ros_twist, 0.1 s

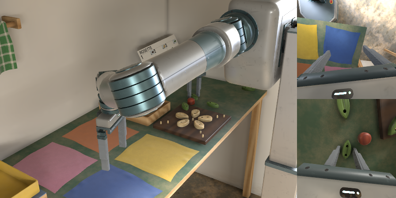R 539 -477 18, 0 0 -100, 46 89 0, 50. L 337 472 222, 0 0 -100, -27 96 0, 128. Base. Camera -330 1215 890, 52 -74 -43, -82 -57 -2

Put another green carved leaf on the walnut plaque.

right_twist: {linear: {x: 0.000, y: 0.000, z: 0.000}, angular: {x: 0.00, y: 0.00, z: 0.00}}
right_gripper: {position: 0.050}
left_twist: {linear: {x: 0.000, y: 0.000, z: 0.000}, angular: {x: 0.00, y: 0.00, z: 0.00}}
left_gripper: {position: 0.128}
cmd_vel: {linear: {x: 0.000, y: 0.000}, angular: {z: 0.00}}
